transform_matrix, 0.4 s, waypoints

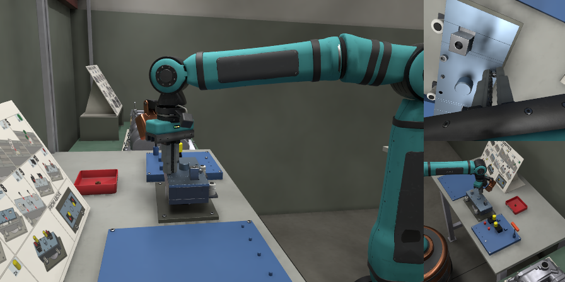R 603 -21 984, 1 0 -100, 66 75 0, 8. Camera 450 753 1241, 7 -97 -23, -100 -8 3
matrix: -0.749 0.662 0.005 0.603 0.662 0.750 -0.003 -0.021 -0.006 0.001 -1.000 0.984; gripper: 0.008

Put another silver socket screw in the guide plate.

matrix: 0.130 0.991 0.000 0.602 0.991 -0.130 0.000 -0.021 0.000 0.000 -1.000 0.983; gripper: 0.000
